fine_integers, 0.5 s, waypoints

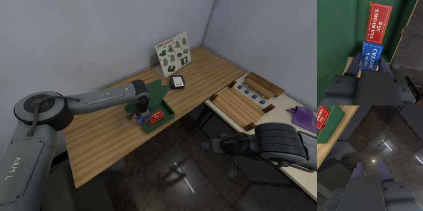R 344 -250 211, 21 12 -97, 0 -99 -12, 44. L 548 98 123, 7 4 -100, -83 -55 -8, 52. Base. Head 0 57. Camera 230 0 755, 54 0 -84, 0 -100 0
34422,-25033,21096,-30036,228,-3162,4393,54802,9771,12302,-27056,14525,-578,5187,0,0,0,14,10004

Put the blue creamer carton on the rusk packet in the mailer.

34397,-25020,21086,-30025,226,-3155,4393,59791,2277,11880,-27054,14529,-586,5001,3,-15,1,36,9993
